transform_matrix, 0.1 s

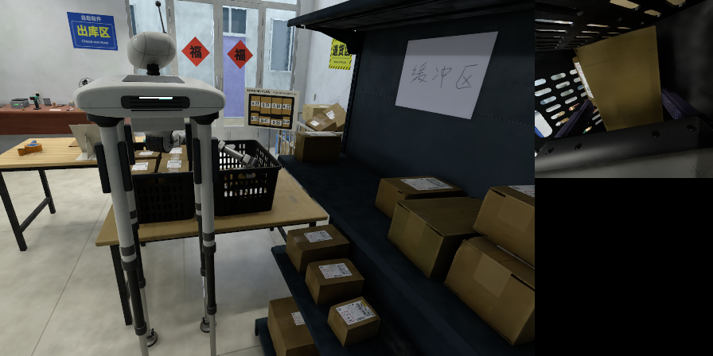R 571 -537 143, 71 -4 -70, -70 4 -71, 110. Base. Camera -1138 4 901, 85 -35 -39, -36 -93 5
matrix: -0.054 -0.699 0.713 0.571 -0.999 0.038 -0.038 -0.537 0.000 -0.714 -0.700 0.143; gripper: 0.110
base: 0.000 0.000 0.000

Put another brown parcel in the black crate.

matrix: -0.054 -0.699 0.713 0.572 -0.999 0.038 -0.038 -0.537 -0.001 -0.714 -0.700 0.131
